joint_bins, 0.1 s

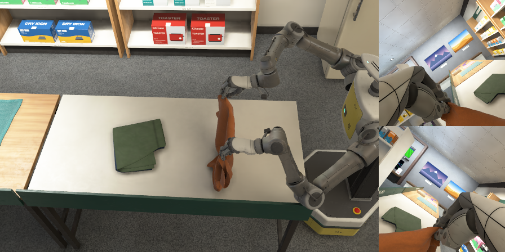R joints 111 37 -74 81 -134 74 -105, 764 39 326, 56 0 -83, 83 0 56, 0, tips 17 41 134, 27 55 136, 6 54 136, -11 51 131. L joints 57 48 -5 103 33 -82 27, 762 378 337, 56 0 -83, -83 0 -56, 0, tips 17 -42 134, 26 -55 136, 6 -54 136, -11 -52 132. Torso joints 553. Base. Camera 794 1270 1693, 7 -60 -79, -100 -7 -4

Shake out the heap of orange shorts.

128 128 128 128 128 128 128 0 128 128 128 128 128 128 128 128 128 128 128 128 128 128 128 128 128 128 128 0 128 128 128 128 128 128 128 128 128 128 128 128 128 128 128 128
